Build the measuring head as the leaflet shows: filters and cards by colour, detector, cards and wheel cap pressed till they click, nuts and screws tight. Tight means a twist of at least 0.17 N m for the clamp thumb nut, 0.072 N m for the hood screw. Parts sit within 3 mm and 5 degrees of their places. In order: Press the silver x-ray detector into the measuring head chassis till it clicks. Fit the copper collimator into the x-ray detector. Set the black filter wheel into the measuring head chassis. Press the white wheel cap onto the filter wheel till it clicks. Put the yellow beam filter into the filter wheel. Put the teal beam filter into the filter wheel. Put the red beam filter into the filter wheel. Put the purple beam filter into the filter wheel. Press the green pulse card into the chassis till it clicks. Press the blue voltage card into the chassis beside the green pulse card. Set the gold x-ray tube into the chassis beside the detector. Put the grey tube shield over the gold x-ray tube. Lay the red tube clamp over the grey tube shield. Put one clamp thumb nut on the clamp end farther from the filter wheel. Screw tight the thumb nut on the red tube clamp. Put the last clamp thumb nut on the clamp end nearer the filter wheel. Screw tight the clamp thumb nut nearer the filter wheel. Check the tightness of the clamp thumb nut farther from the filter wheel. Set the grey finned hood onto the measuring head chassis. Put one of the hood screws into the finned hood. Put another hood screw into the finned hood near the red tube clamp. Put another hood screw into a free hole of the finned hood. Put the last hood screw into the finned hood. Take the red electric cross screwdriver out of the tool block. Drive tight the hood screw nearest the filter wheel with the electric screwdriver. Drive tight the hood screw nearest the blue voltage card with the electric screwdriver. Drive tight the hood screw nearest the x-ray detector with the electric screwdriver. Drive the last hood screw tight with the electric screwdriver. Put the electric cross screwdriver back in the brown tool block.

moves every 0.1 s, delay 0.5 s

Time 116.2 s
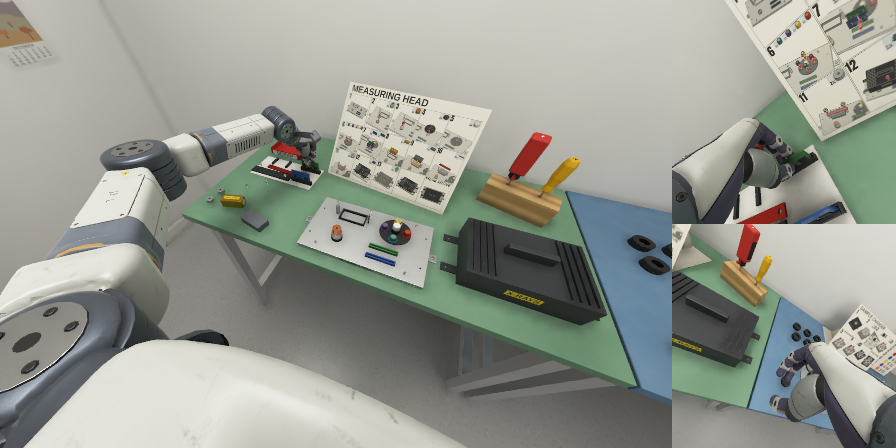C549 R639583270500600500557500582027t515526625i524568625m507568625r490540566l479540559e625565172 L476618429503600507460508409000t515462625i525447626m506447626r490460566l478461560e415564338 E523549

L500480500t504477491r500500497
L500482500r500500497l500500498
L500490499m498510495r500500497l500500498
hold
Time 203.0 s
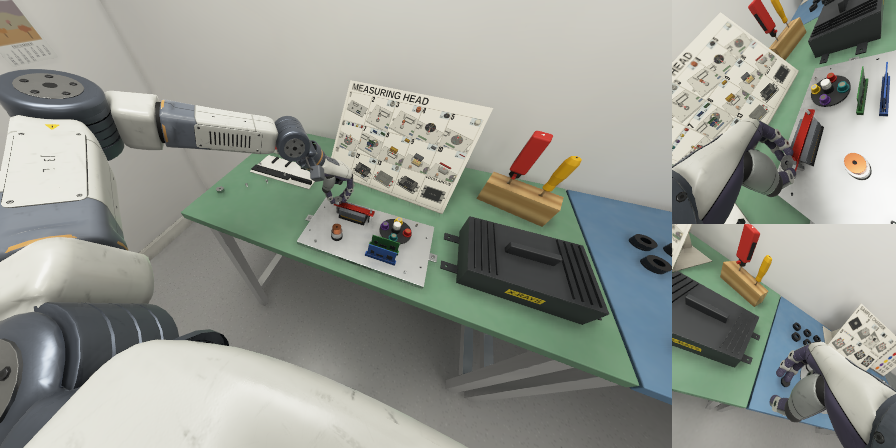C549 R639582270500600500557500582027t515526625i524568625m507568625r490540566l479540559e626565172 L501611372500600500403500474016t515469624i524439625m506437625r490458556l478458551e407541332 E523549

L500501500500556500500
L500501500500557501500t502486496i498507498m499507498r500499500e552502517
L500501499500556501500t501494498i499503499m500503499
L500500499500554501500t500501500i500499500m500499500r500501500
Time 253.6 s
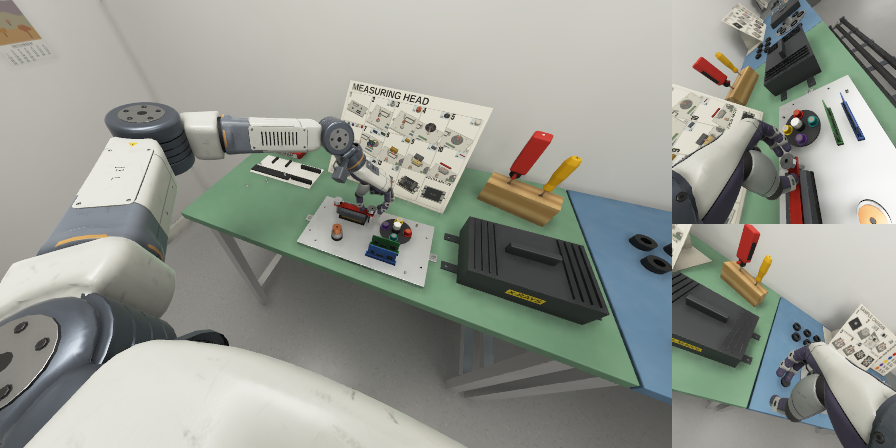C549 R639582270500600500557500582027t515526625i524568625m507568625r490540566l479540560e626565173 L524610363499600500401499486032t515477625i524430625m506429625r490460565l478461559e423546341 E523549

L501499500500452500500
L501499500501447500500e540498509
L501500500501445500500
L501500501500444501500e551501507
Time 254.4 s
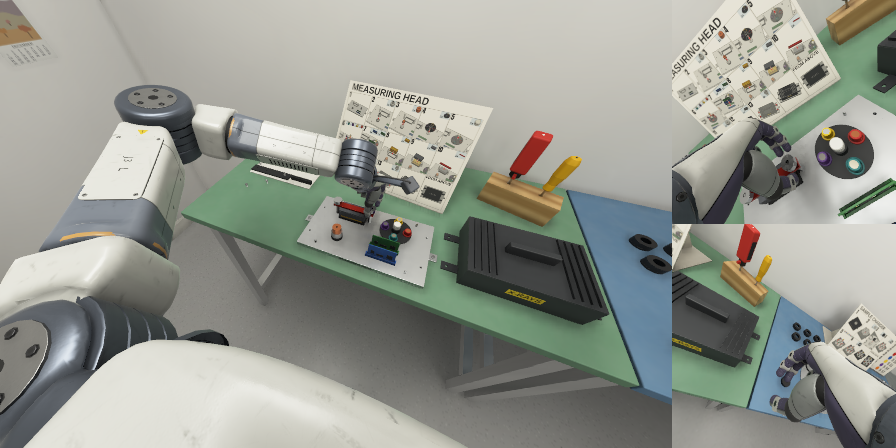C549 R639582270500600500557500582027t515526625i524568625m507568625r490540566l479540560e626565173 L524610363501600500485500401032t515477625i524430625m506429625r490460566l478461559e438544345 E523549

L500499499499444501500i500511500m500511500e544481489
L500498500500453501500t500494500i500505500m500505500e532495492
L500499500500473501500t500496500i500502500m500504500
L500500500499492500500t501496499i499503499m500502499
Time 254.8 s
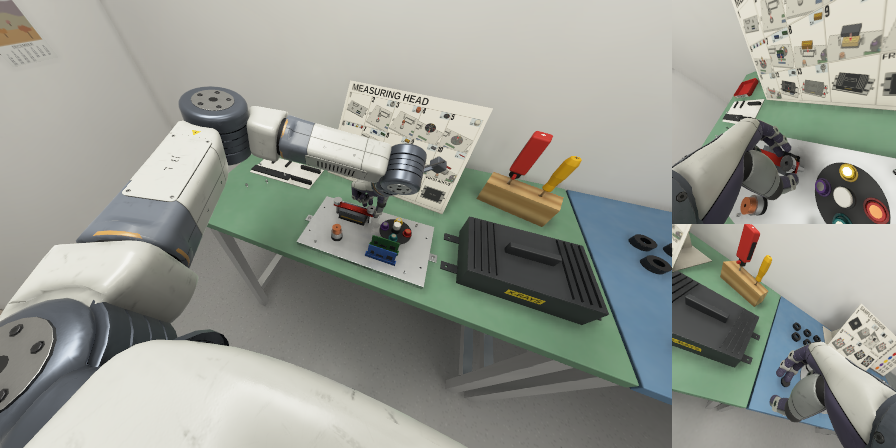C549 R639582270500600500557500582027t515526625i524568625m507568625r490540566l479540560e626565172 L524611363501600500563500422032t515477625i524430625m506429625r490460566l478461559e460544345 E523549

Lt502490497i499506498m500506497r500500497l501499498
Lt503489497i499506498
L500500500500509500500t503488497i499507498m500506498r500500497l501500497
L500500500500530500500r500500497l500500498e489486500
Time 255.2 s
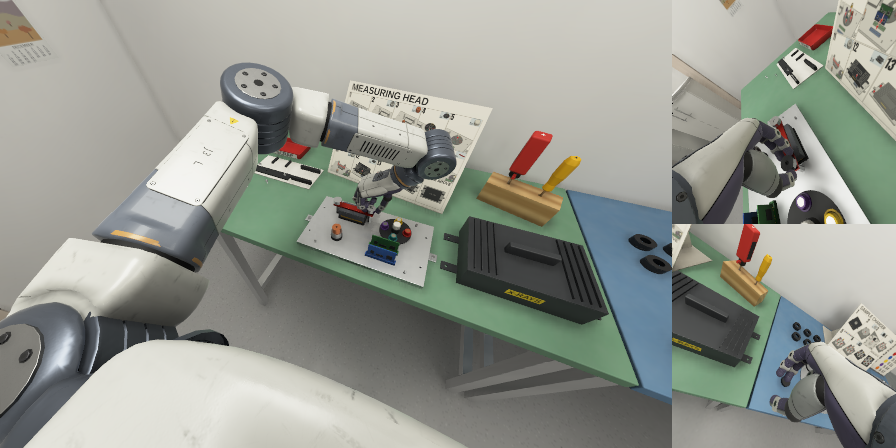C549 R639582270500600500557500582027t515526625i524568625m507568625r490540566l479540560e626565173 L524610363500600501597500474020t514472625i524437626m506437626r490460566l478461559e473539342 E523549

L500500500500548500500l500500498
L500500500500555500500t501488496r499500497l500500498
L501500501500555500500t501486496i499508498m500506498r499500497l500499498e463486502
L501500501500555500500t501484495i499509497l500499498
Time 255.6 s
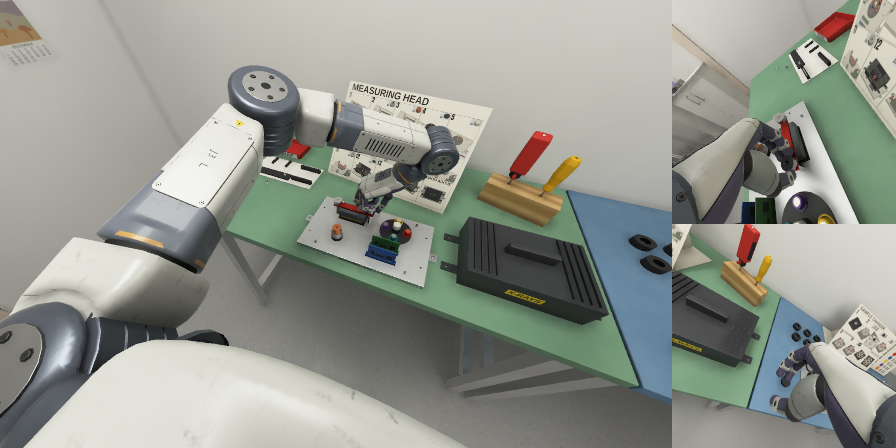C549 R639582270500600500557500582027t515526625i524568625m507568625r490540566l479540560e626565172 L524610363500600500596500472017t515471624i524438625m506439625r491460563l479460557e472539342 E523549

L501500500500555500500t501483495m500507497r500499497l500499498e454492500
L500500500500556500500l500499498
L500500499500556499500l500499498e449500496
L500500499500555499500
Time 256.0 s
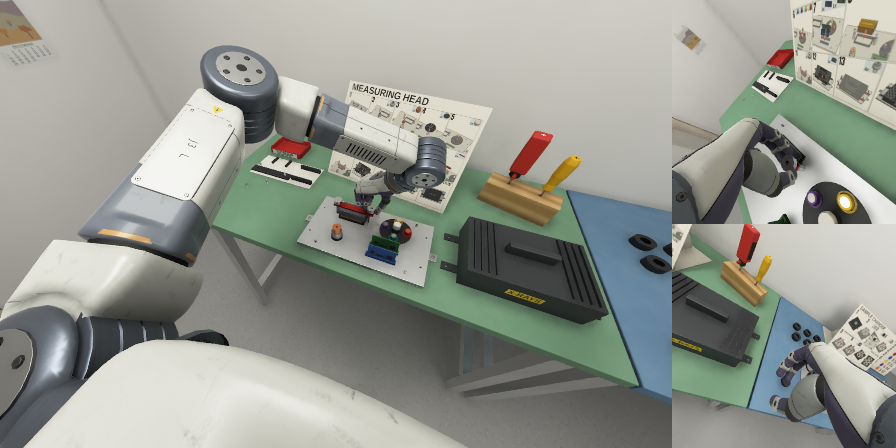C549 R639582270500600500557500582027t515526625i524568625m507568625r490540566l479540560e626565173 L524610363500600500558500419017t516471624i524438625m506440625r490460560l479460555e460532342 E523549

L500500499500550500500r500499499e464499493
L500500499499541500500e479493493
L500500499499534500500
L500500499499531500500
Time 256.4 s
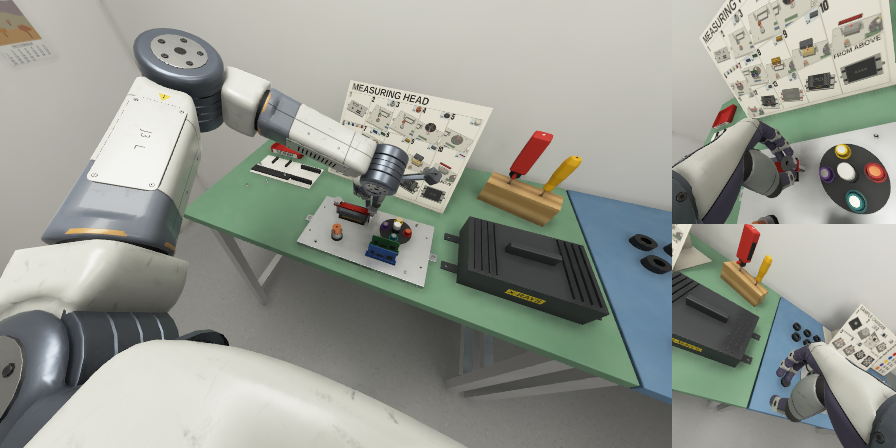C549 R639582270500600500557500582027t515526625i524568625m507568625r490540566l479540560e626565173 L524610363499600500469500405016t515471624i524439625m506440625r490459557l478458552e439530342 E523549

L500500499499529500500
L500500500499528500500e488526504
L500500500499528500500e486540506
L500500500500529500500t501489497i499507498m500505498r500499499e492543506
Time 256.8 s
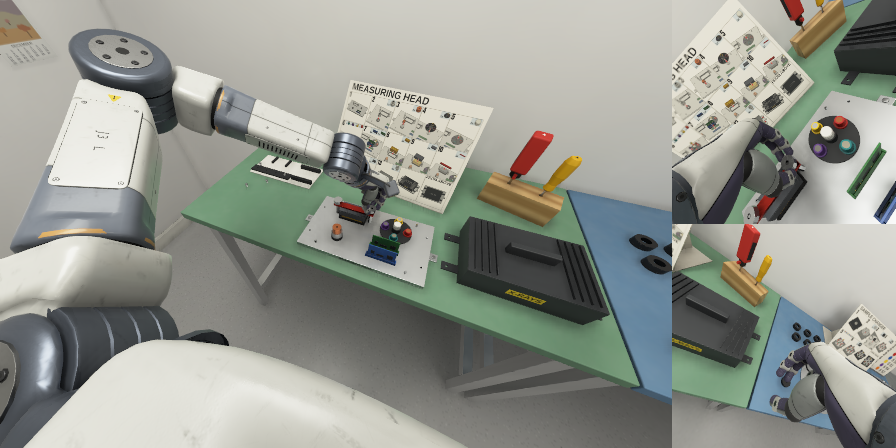C549 R639582270500600500557500582027t515526625i524568625m507568625r490540566l479540560e626565172 L524610363499600500422500437016t515470624i524438625m506439625r490458556l478458551e429528339 E523549

L500500500500534500500e500545506
Re500501500 L500500500500540500500e510549506
L499500500499547500500
L499500500499551500500t501487497i498508498m499506498
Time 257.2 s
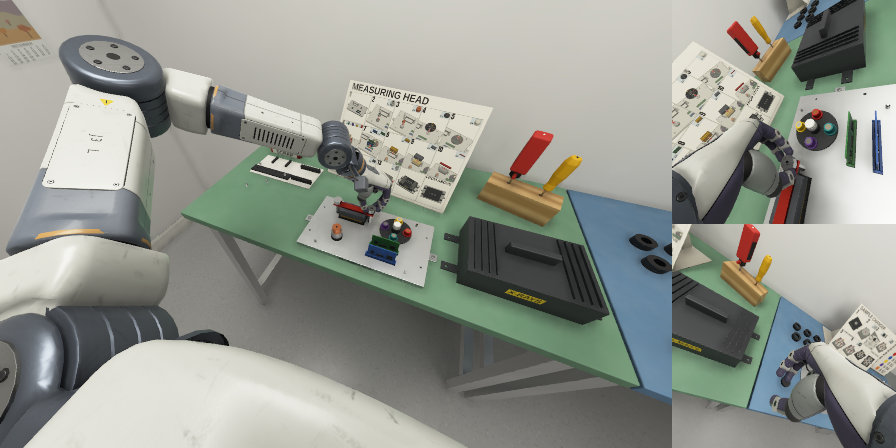C549 R639582270500600500557500582027t515526625i524568625m507568625r490540566l479540560e626565173 L524610363500600500402500481016t515470624i524438625m506439625r490458556l478458551e425538340 E523549

L500501500500554500500t502485496i498509498m499508497
L500500500501557500500t502484495i498510497
L499500500500557501500t501490497i499507498m500505498e558495503
L499501500500556501500t500498499i500501499m500501499
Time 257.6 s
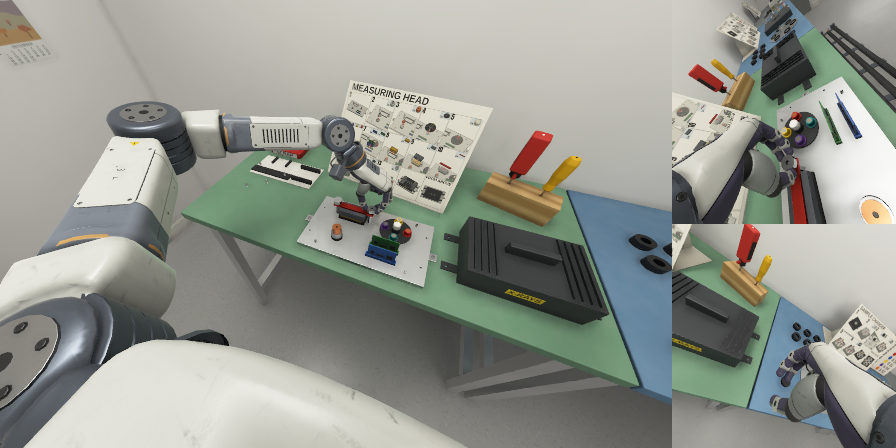C549 R639582270500600500557500582027t515526625i524568625m507568625r490540566l479540560e626565173 L524610363500600500404500529016t515470624i524438625m507439625r490457556l478458551e429556343 E523549

L500500500501542501500t500501500i500498500m500498500
L499500500501501501500t500503500i500496500m500496500e501497500
Re499497498 L499500501501463501500t499506500i500492500m500491500r500500501l500500501e465499503
L498500501500446500500t499507500m500492500r500501504l500502504
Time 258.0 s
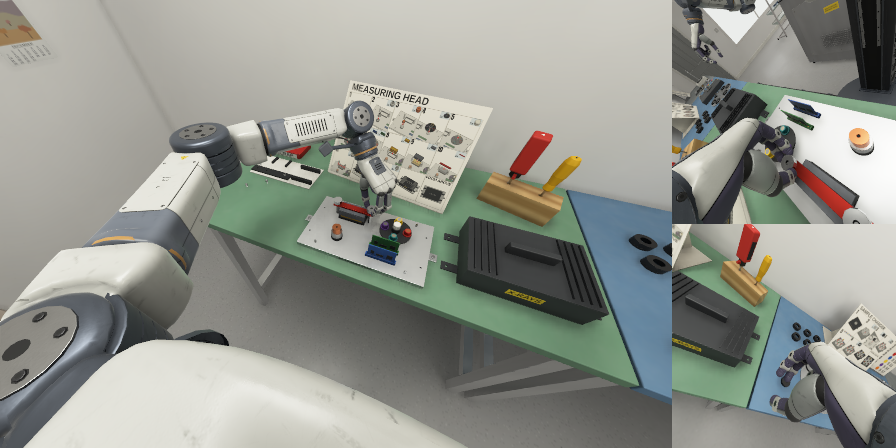C549 R639582270500600500557500582027t515526625i524568625m507568625r490540566l479540560e626565173 L524610363501600500456501590016t515470624i524438626m506440625r490457556l478458551e451559346 E523549

L499499500500443499500t500503500i500496500r500503505l500501503e441501497
L500500499500443499500r500502506l501502505
Re500499499 L501499499500444499500r500501503l500500503e449490491
Re500500499 L500499499500449499500m501500500r500500502l500500503e459479491
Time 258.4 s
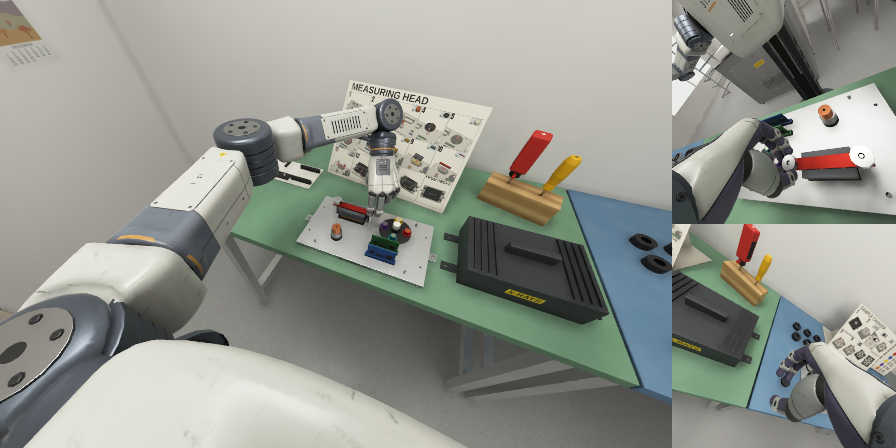C549 R639582270499600500557500582027t515526625i524568625m507568625r490540566l479540560e625565173 L524610363500600500484500599022t515473624i524435626m506436625r490457556l478458551e453558346 E523549

L500498499500453498500r500500502l500500502e471461491
L501499499500459498500e486451492
L500499499500465499500r500500502e498453493
L500499499500469500500r500500502l501500501
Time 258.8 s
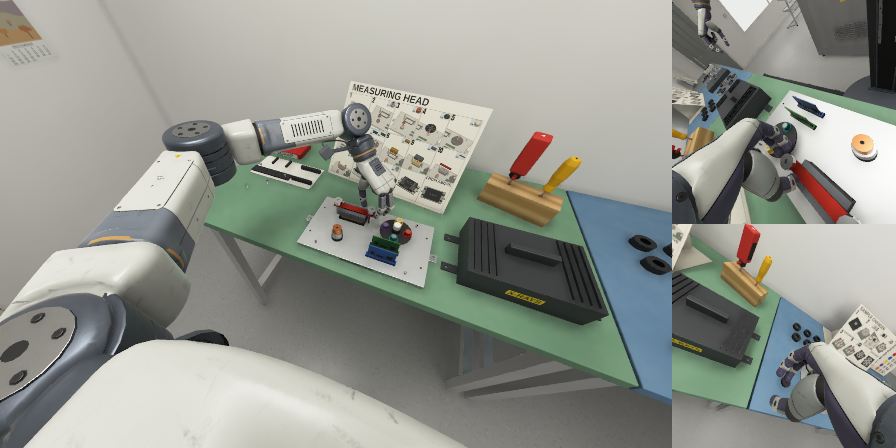C549 R639582270500600500557500582027t515526625i524568625m507568625r490540566l479540560e626565172 L524611363499600500417499555033t515477624i524429626m506430625r490460562l478460556e432557344 E523549

L500500499500471499500
L500500499500471499500
L500500499500470500500l500501501
L501500500500469500500
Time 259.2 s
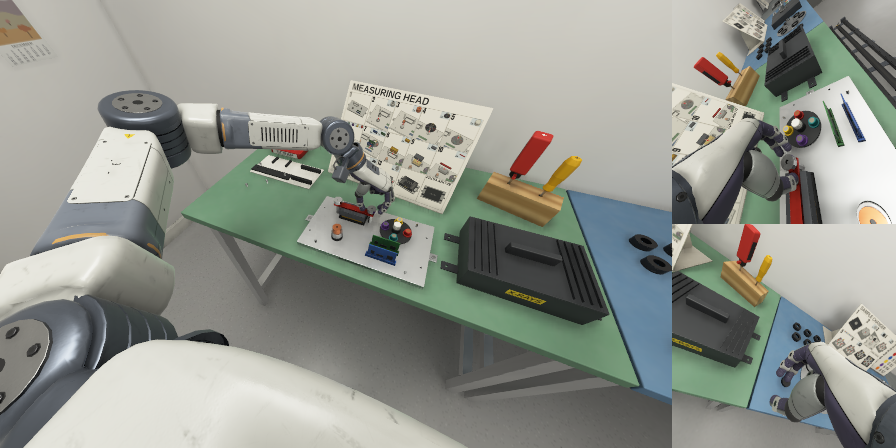C549 R639582270500600500557500582027t515526625i524568625m507568625r490540566l479540560e626564172 L524610363499600500400499493032t515477624i524429626m507430625r490460564l478460558e425539341 E523549

L501499501501467500500e515497503
L501499501500459500500
L501499501500451500500e535498506
L501500500500447500500e545496505
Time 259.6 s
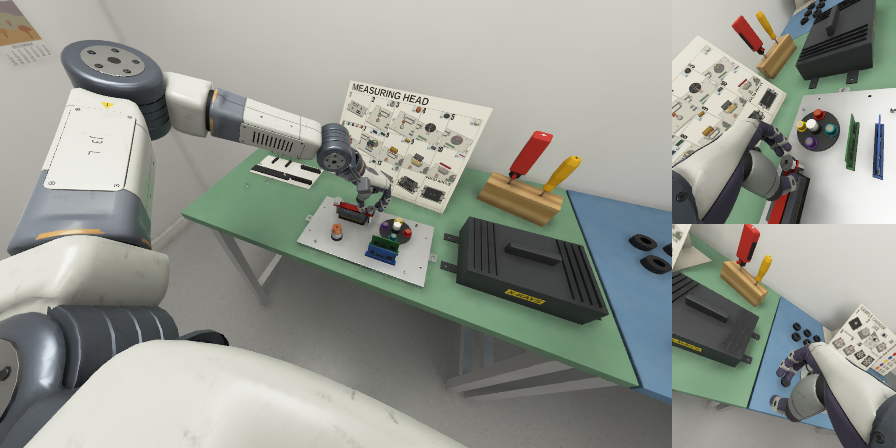C549 R639582270500600500557500582027t515526625i524568625m507568625r490540566l479540560e626564172 L524611363500600500413500451032t515477624i524429626m507430625r490460566l479460559e428530339 E523549

L501501500500445500500
L501501500500444500500e550503502
L500501499500444501500
L500500499499444501500e546509498
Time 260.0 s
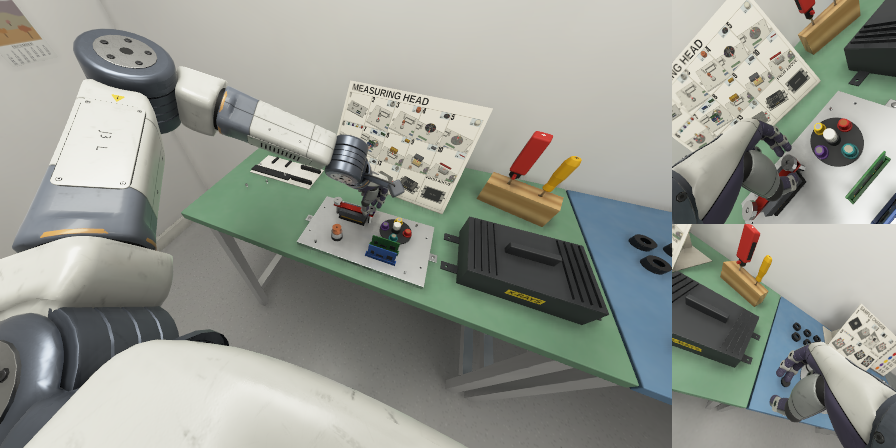C549 R639582270500600500557500582027t515526625i524568625m507568625r490540566l479540560e626564172 L524610363500600500451500413032t515477624i524429626m507430625r490460566l479461560e437529341 E523549

L500501499499443501500t500495500i500507500m500506500
L500501499499444501500t500499500i499502500m500501500
L500501499499448500500t500493499i499504499m499503499r500500499l500499499e528518498
L500501499499467500500t500496500i500506500m500505500r499500500
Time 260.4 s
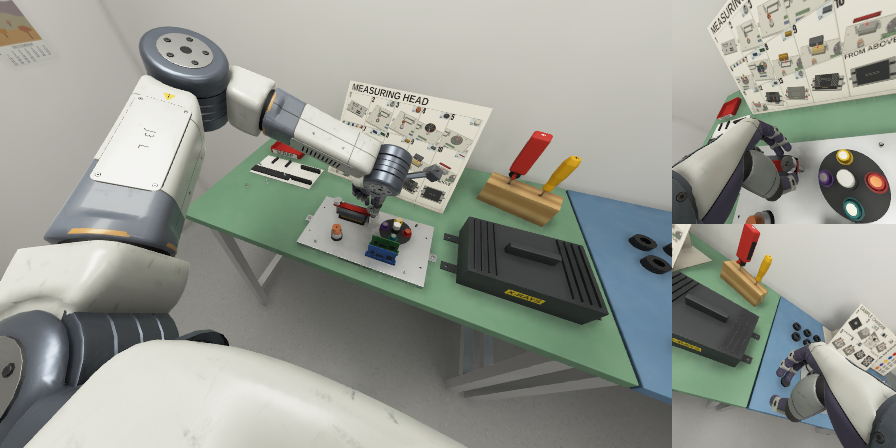C549 R639582270500600500557500582027t515526625i524568625m507568625r490540566l479540560e626564172 L524610363501600501540500408032t515477624i524429626m507430625r490460566l479461560e457530342 E523549

L500500499500488500500i500505500m500504500
Lt500503501i500505500m500504501r500500501l501500500
Lt500498500i500502500m500501500
L500500500499504500500t500492498i499504499m500503499r500499498l501500499
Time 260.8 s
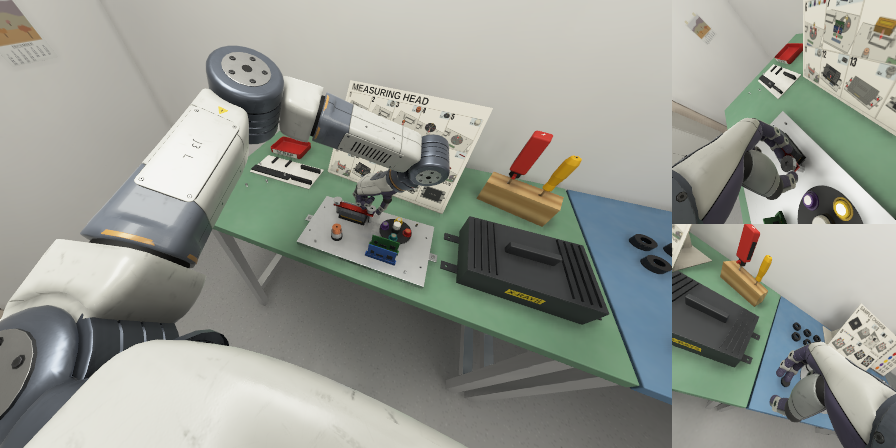C549 R639582270500600500557500582027t515526625i524568625m507568625r490540566l479540560e626564172 L524610363500600500594500466026t515474624i523433625m506432625r490460566l478461560e472537341 E523549

L500500500499523500500t500492498r500500497l500500497
L500500500500544500500t500492498i499504498m500503498r500500497e481483501
L500500500501554500500t500491498i499505498m500504498r500500497l501500498
L500500500500556500500t500490497i499506498m499505498r500500497l501499498
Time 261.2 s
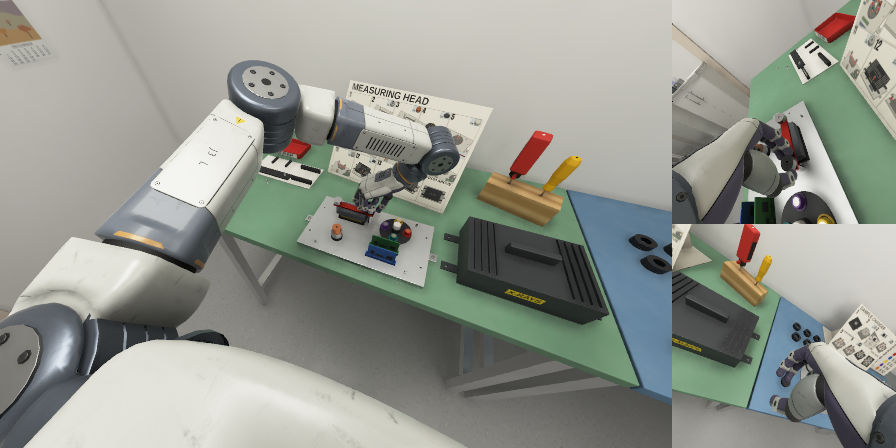C549 R639582270500600500557500582027t515526625i524568625m507568625r490540566l479540560e626564172 L524610363500600500597500476020t515473625i524438626m506437626r490460566l479460559e473538341 E523549

L500500500500555500500t500488496i499507498r500500497l501499498e459488502
L500499500500556500500t500486496m500506498r500500497l500500498
L499499500500556500500i499507498r500499497l500500498e450494499
L499499500500556500500t500485495i499509497m500507497l500500498
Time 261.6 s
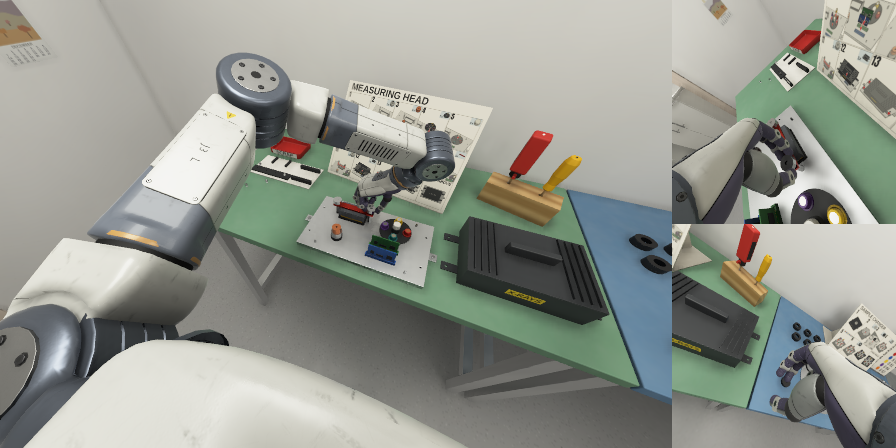C549 R639582270499600500557500582027t515526625i524568625m507568625r490540566l479540560e626564172 L524610363500600500578500437017t516470624i523438625m506437625r490460563l479460557e466533342 E523549

L499500500500555499500r500499498l500499498e451502495
L499500501500552499500
L499500500500544499500e472498493
L499500500500535499500t500485496m500508497r499499499l500499499
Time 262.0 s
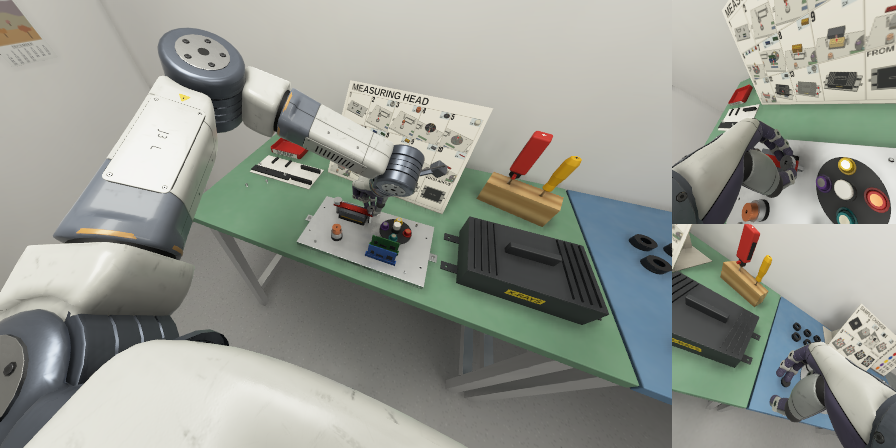C549 R639582270499600500557500582027t515526625i524568625m507568625r490540566l479540560e626564172 L524611363499600500507500400016t516470624i523439625m506437625r490460559l479460554e447529342 E523549

L499500501499530500500
L500500501499529500500
L500500501500528500500r500499499e489516502
L500500501500527499500e486533505
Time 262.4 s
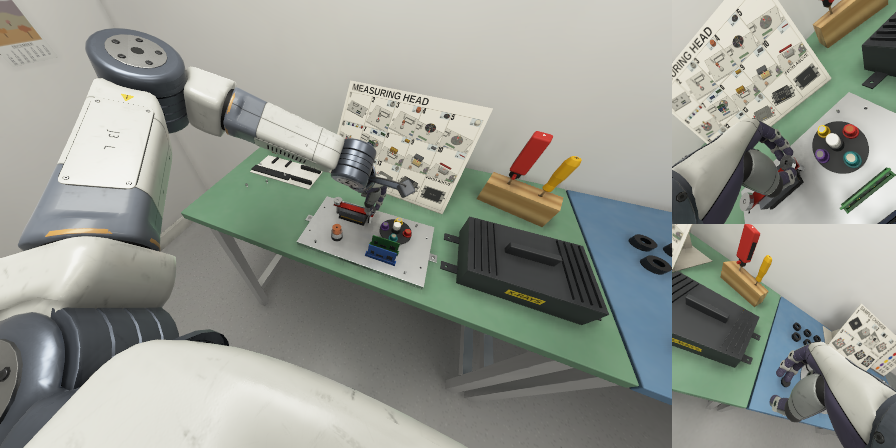C549 R639582270500600500557500582027t515526625i524568625m507568625r490540566l479540560e626564172 L524611362499600500428500430016t516469624i524439625m506437625r490459557l478459552e431529340 E523549

L500500501499528500500e489541506
L500500501500530500500e496543506
L500500501500536500500e503547506
Re500501500 L500500501500543500500e516547507
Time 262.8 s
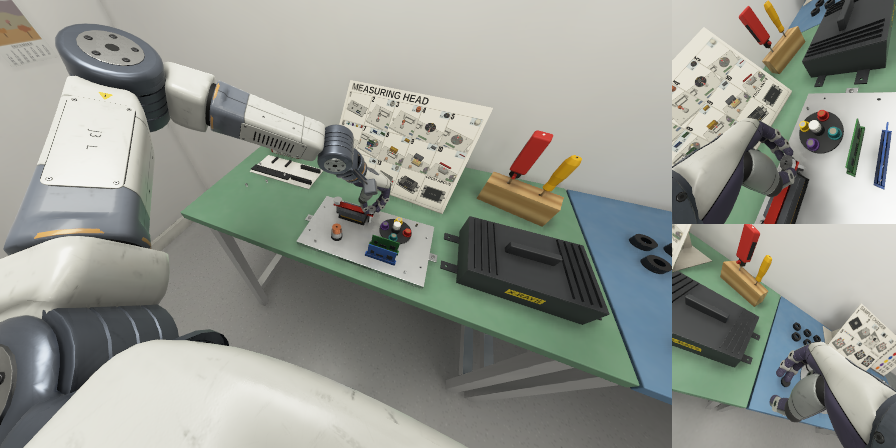C549 R639582270500600500557500582027t515526625i524568625m507568625r490540566l479540560e626564172 L524610363499600500407499462016t515469624i524439625m506437625r490458556l478458551e427531339 E523549

L500500502500549500500
L500500502500553500500
L500500501500556500500
L500500501500557501500t500486496i499508498m499507498e558500505
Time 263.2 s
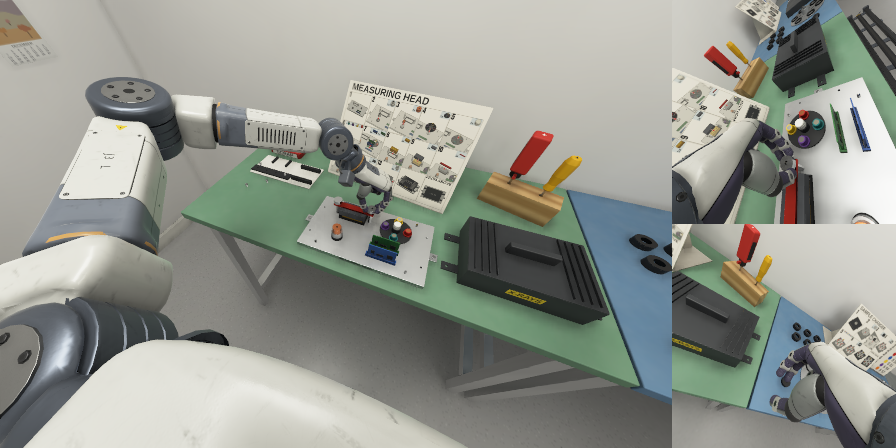C549 R639582270500600500557500582027t515526625i524568625m507568625r490540566l479540560e626564172 L524610363499600500400499505016t515470624i524440625m506438625r490457556l478458551e425550342 E523549

L501500501500556501500t500494498i499503499m500503499e561492502
L501500500501555501500t500501500i500499500m500499500
L501500500501524501500t500503500i500497500m500497500
L500500500500479502500t500504500i500496500m500495500e484498502
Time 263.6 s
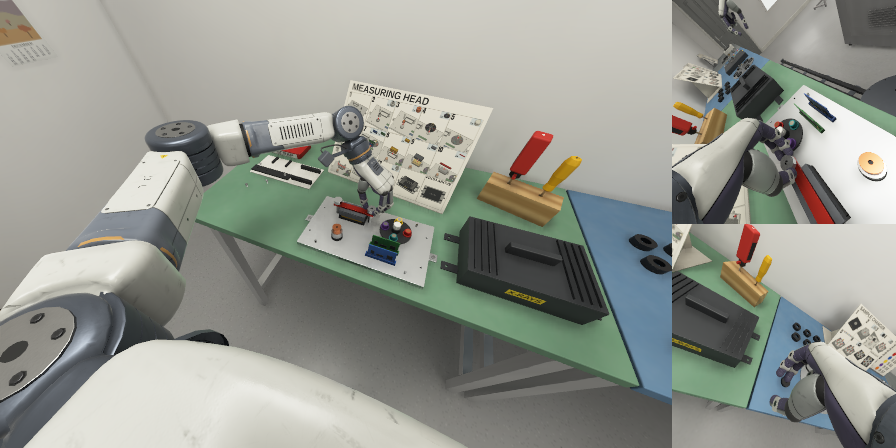C549 R639582270500600500557500582027t515526625i524568625m507568625r490540566l479540560e626565172 L524611363501600500438500578016t516469624i524439625m506437625r490457556l478458551e441560345 E523549

L499500501500452501500t499505500i500492500m500494500r500502502l500501501
L498500501501445501500t499505500r500502506l501502505e444498499
L499500500501443500500t499503500m500497500r500500505l500501503
L501499499500443500500t499501500r500500503l501502505
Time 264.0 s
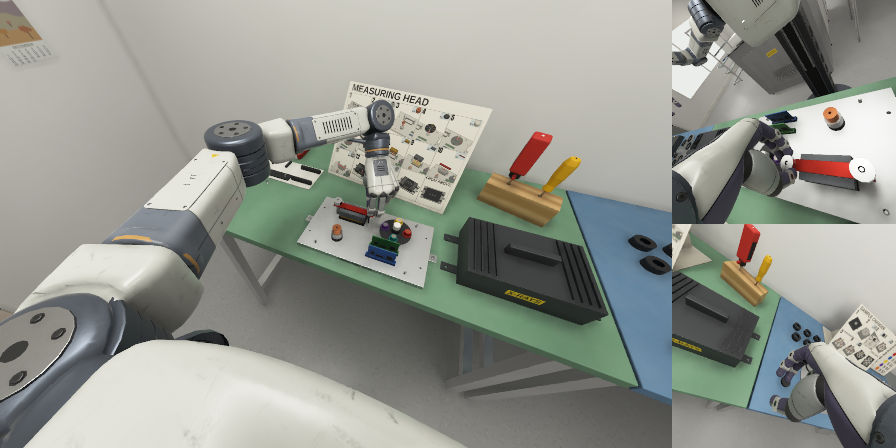C549 R639583270500600500557500582027t515526625i524568625m507568625r490540566l479540560e625565172 L524611363501600500497501600020t517472624i524437625m506436625r490457556l478458551e459559345 E523549

L501499500500448499500r500500502l500501504e457487492
L500499500501454499500r500500502e468478492
L500500500501457499500r500500502
L500500499500461499500r500500502l501500501e485476494
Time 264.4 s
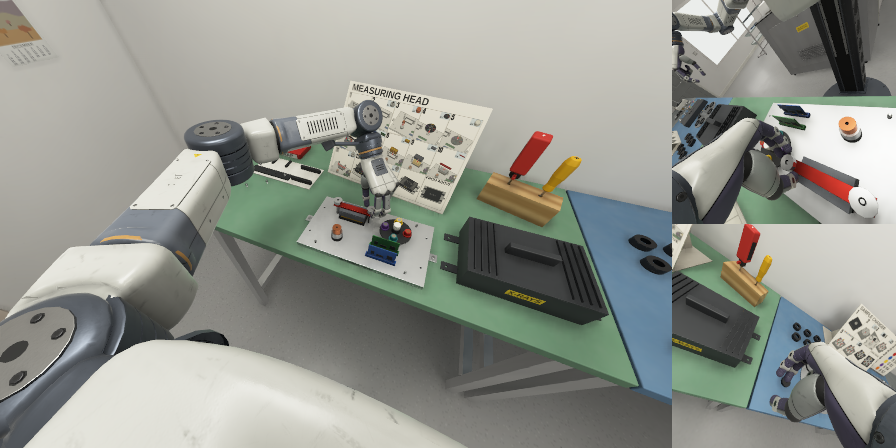C549 R639582270500600500557500582027t515526625i524568625m507568625r490540566l479540560e626565172 L524610363500600500429499571032t516477624i524430625m506430625r490459561l478460555e439558345 E523549

L500500499500465499500r500500502l501500501
L500500500500466500500r500500502
L501500499500465500500e502496500
L501499500500463500500r500501501
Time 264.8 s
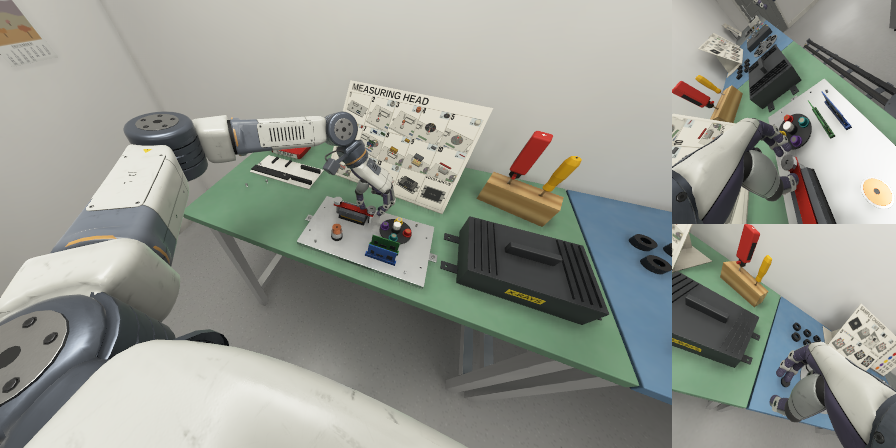C549 R639582270500600500557500582027t515526625i524568625m507568625r490540566l479540560e626565172 L524611363499600500400499507033t515477624i524429625m506429625r490459563l478461558e424551342 E523549

L500500501500461500500
L501499501501456500500
L501500500501450500500
L501500500500446500500e543498509
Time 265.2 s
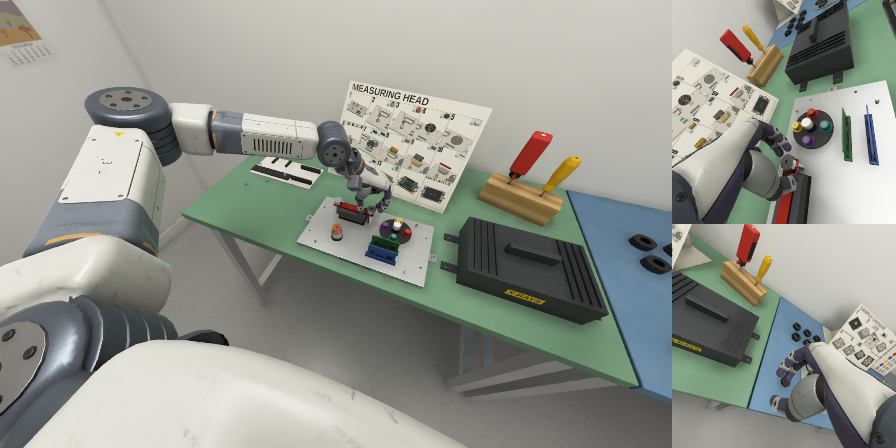C549 R639582270500600500557500582027t515526625i524568625m507568625r490540566l479540560e626565172 L524611363500600500407499463033t515477624i524429625m506429625r490459565l479461559e422544341 E523549

L501500500500445500500
L501500501500444501500e554500505
L500501500500444501500
L500500499499443501500e553494498
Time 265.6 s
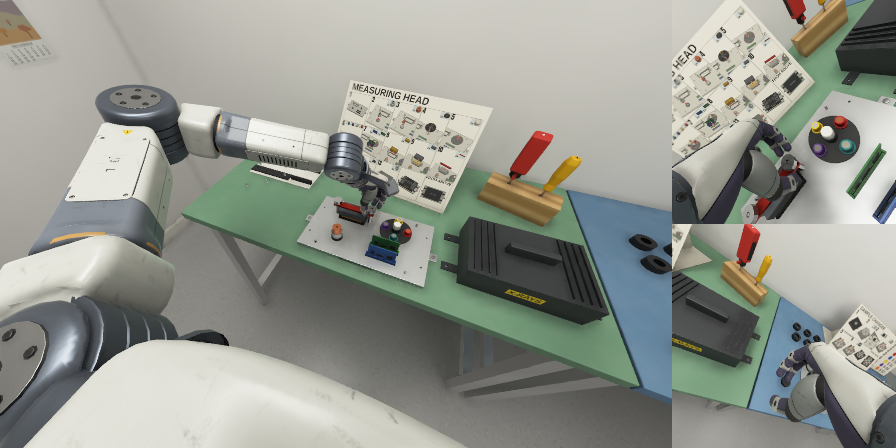C549 R639582270500600500557500582027t515526625i524568625m507568625r490540566l479540560e626565172 L524611363500600500446500416033t515477624i524429625m506429625r490460566l479461559e431545343 E523549

L500501499499444501500t500498500i500502500m500502500e551479493
L500500500499444502500t500491500i500509500m500508500e548475489
L500499499499444501500t500494499i499503499m500502499e539489490
L500498499500460501500t500495500i500505500m500505500
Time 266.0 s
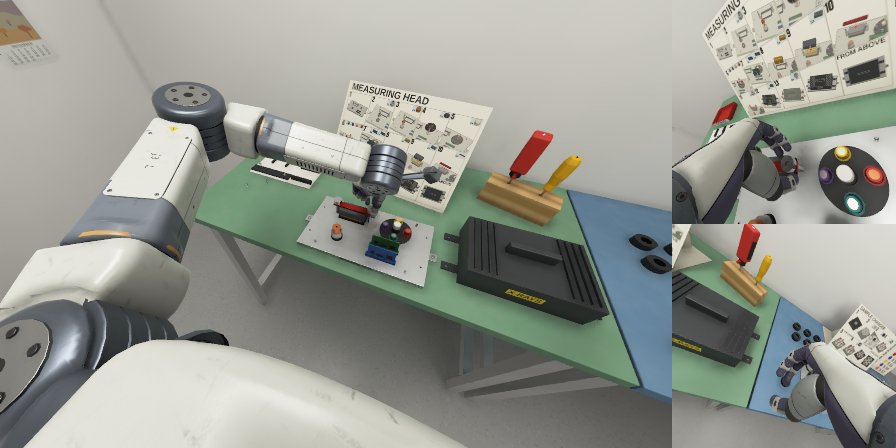C549 R639581270500600500557500582027t515526625i524568625m507568625r490540566l479540560e626565173 L524610363501600500524500403033t515477624i524429625m506429625r490460566l479461559e451545345 E523549

L500500500499483501500t500501500i500504500m500504500
Lt500502500i500503500
Lt501500500i500501500m500502500
L500500500500501500500t501491498i499502499m500501499r500500499
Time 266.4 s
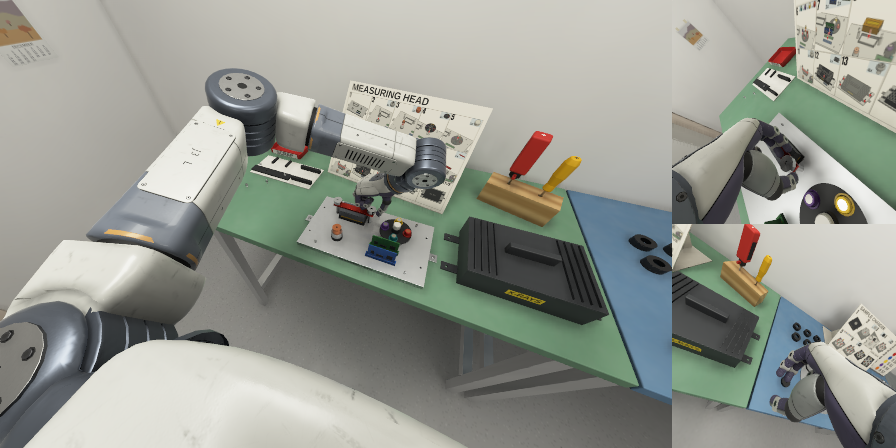C549 R639582270500600500557500582027t515526625i524568625m507568625r490540566l479540560e626565173 L524611363500600500593500462021t515471624i524435625m506435625r490460566l479461559e470539342 E523549

L500500500500517500500t501488497i499504498m500503498r500500497l500500497
L500500500500539500500i499505498m500504498l501500497
L499500500500552500500t501490497i499506498m500505498r500500497e473482502
L499500500500555499500t501489497i499507498r500500497l501499498
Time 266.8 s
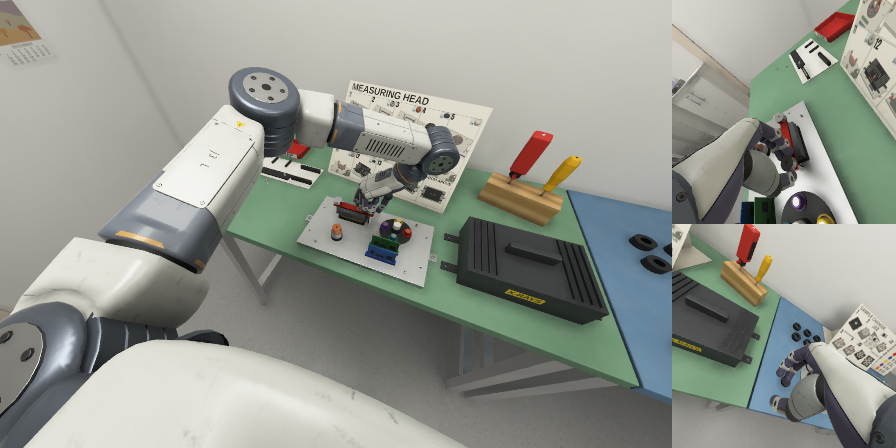C549 R639582270500600500557500582027t515526625i524568625m507568625r490540566l479540560e626565172 L524610363500600500597500476020t515473624i524437625m506437625r490460566l479461559e473540342 E523549

L500500500500555500500t501487496i499507498m500505498l500500498
L500500500500556500500t500485496i499508498m500506498r500500497l500500498e455490501
L500500500500556500500r500500497l500500498
L500499500500556499500l500499498e449497497
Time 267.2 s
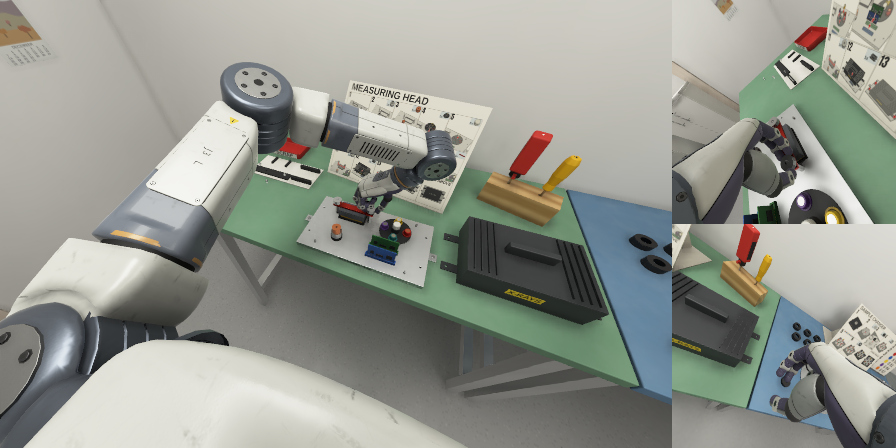C549 R639582270499600500557500582027t515526625i524568625m507568625r490540566l479540560e626565172 L524611363499600500582500442017t515470624i523437625m506438624r490460563l479461557e466536342 E523549

L500500500500554499500r500499498l500499498
L500500500500553499500e456504494
L500500500500547500500e470498493
L500500500500539500500r500499499l500499499e481492493
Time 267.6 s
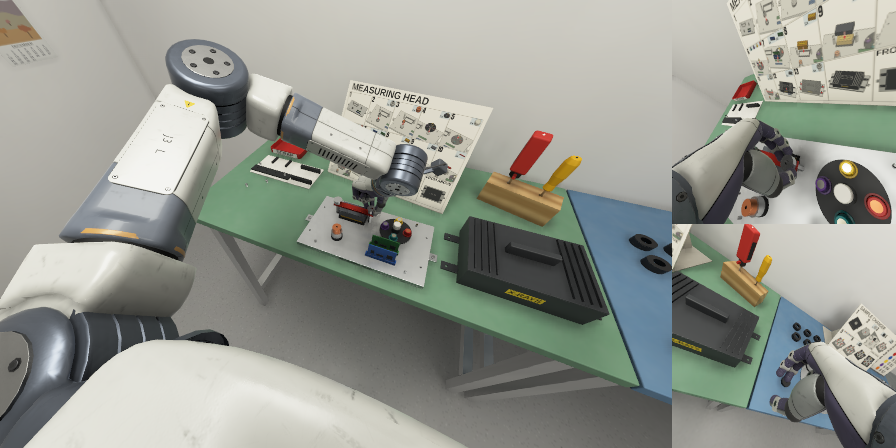C549 R639582270500600500557500582027t515526625i524568625m507568625r490540566l479540560e626565172 L524611363499600500512500401017t515470624i524438625m506438624r490460560l479460554e448531343 E523549

L500500500499532500500
L500500500499530499500
L500500501499529499500r499499499e490516502
L500500501500529500500e489532505
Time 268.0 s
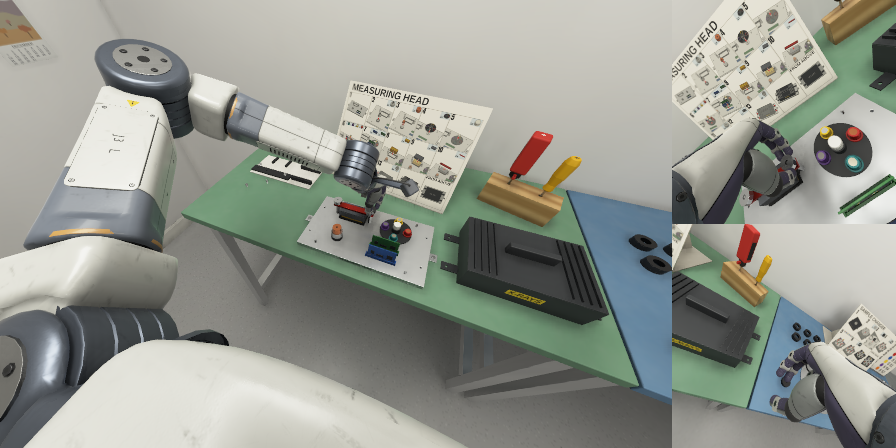C549 R639582270500600500557500582027t515526625i524568625m507568625r490540566l479540560e626565172 L524611363499600501432500427016t515469624i524437625m506438625r490459558l479459552e431531340 E523549

L500500500500529500500e489540505
L500500500500530500500e496542505
L500500500500535500500e505546506
Re500498500 L500500501500541500500e515546506
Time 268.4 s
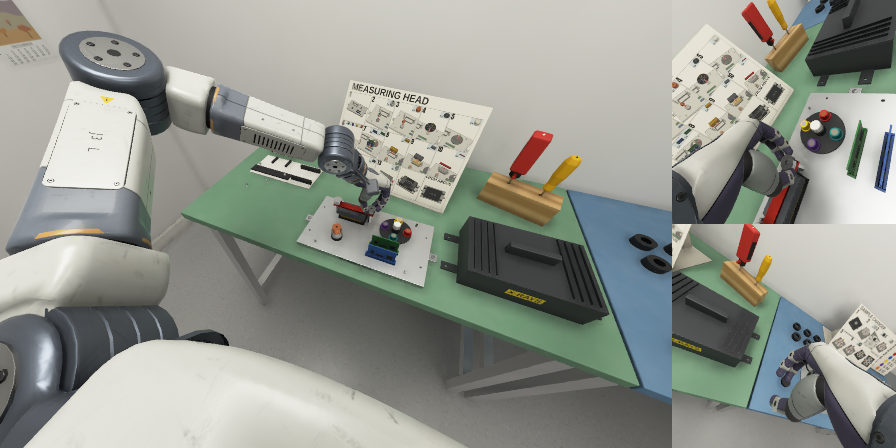C549 R639582270500600500557500582027t515526625i524568625m507568625r490540566l479540560e626565172 L524611363500600500408500460017t515470624i524438625m506438625r490459557l478458551e426532339 E523549

L500500501500547500500
L500500500500552500500
L500501500500555500500
L500501500500556500500e556500506
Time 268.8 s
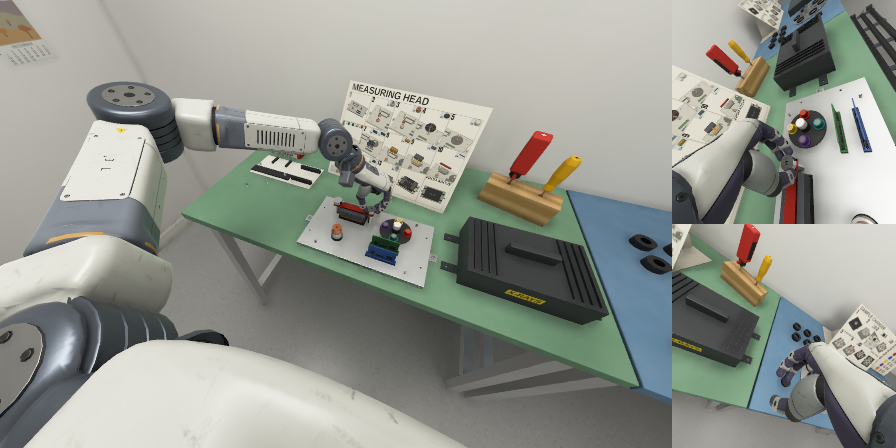C549 R639582270500600500557500582027t515526625i524568625m507568625r490540566l479540560e626565172 L524611363499600500401499511017t515470624i524438625m506438625r490458556l478458551e425551342 E523549

L500501500500557500500t500493498i499504499m500503499e558493502
L500500500501556501500t500499500i500499500m500500501
Lt500502500i500498500m500498500
L500500500501488502500t500504500i500496500m500496500e491499501
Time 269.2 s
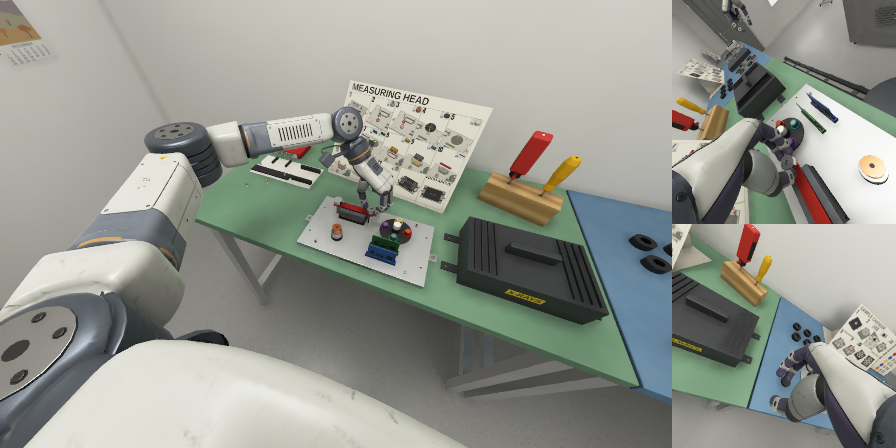C549 R639582270500600500557500582027t515526625i524568625m507568625r490540566l479540560e626564172 L524611363500600500427500568016t515469624i524437625m506438625r490458556l478458551e440561345 E523549

L499500501501455501500t500505500i500493500m500493500r500501502l500501501
L498500501501445500500t500505500m500494500r501503503l500500503e444501500
L498500501500444500500t500503500i500497500m500496500r500501506l500501504
L500499500500443500500t500501500r500500504e445493493
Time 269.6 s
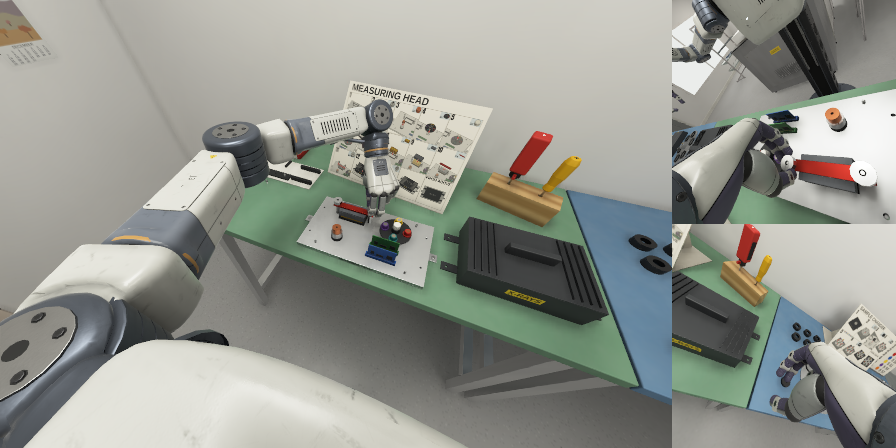C549 R639582270500600500557500582027t515526625i524568625m507568625r490540566l479540560e625564172 L524611362501600499497501600019t515471624i524437625m506438625r490458556l478458551e460559345 E523549

L501500499501445499500r500501503l501502504
Re500500499 L501499499501450499500r500500502e463474491
L500499499501454499500r500500502l501501503e476457492
L500499500501461499500r500500502e489452493
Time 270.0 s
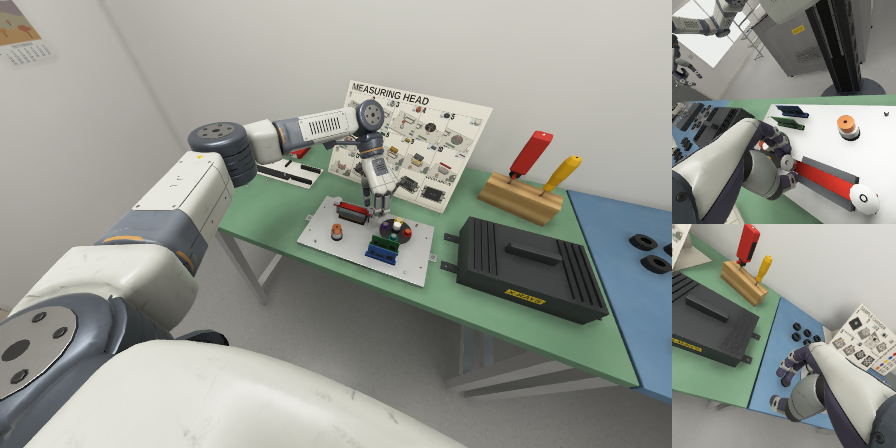C549 R639582270500600500557500582027t515526625i524568625m507568625r490540566l479540560e626564172 L524611363499600500433500574032t515477624i524430625m506431625r490460560l478459554e441560345 E523549

Re501503503 L500500500500467499500r500500502
L500500500500469499500l500500501
L500500499500470499500r500499501e507471496
L500499499500470500500
